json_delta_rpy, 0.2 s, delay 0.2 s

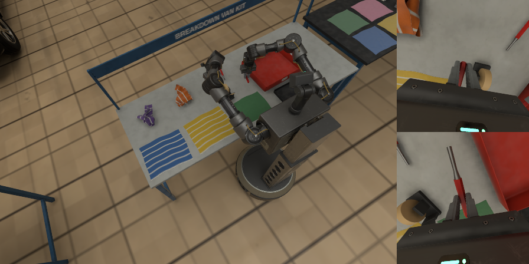R 571 -80 110, 0 0 -100, -30 -95 0, 15. L 655 197 142, 9 1 -100, 3 -100 -1, 15. Base. Camera -282 697 1407, 43 -15 -89, -49 -87 -9

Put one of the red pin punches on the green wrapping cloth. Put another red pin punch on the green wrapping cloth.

{"right": {"position": {"x": -16.4, "y": 7.5, "z": -0.9}, "rotation": {"roll": 0.1, "pitch": -0.2, "yaw": -6.8}, "grip": 0.09}, "left": {"position": {"x": -18.3, "y": 5.4, "z": 1.0}, "rotation": {"roll": 0.0, "pitch": 0.0, "yaw": 7.0}, "grip": 0.09}}
